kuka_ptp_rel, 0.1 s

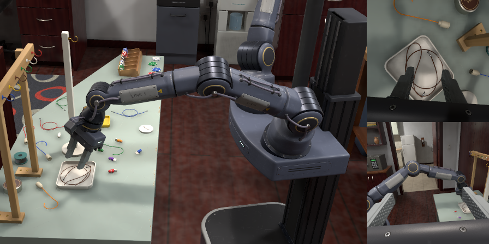R joints -31 -21 -50 100 51 91 85, 320 -251 451, 28 96 -7, 96 -28 2, 110. L joints -2 63 9 46 -33 55 -124, 736 164 70, 36 -3 -93, 59 -76 25, 44. Torso joints 457. Camera 713 1367 924, -21 -83 -52, -98 21 5

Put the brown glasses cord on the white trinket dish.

L: PTP_REL {A1 -0.61, A2 -3.56, A3 -0.35, A4 5.20, A5 -0.28, A6 -1.13, A7 1.85}
L: GRIP(69.8)
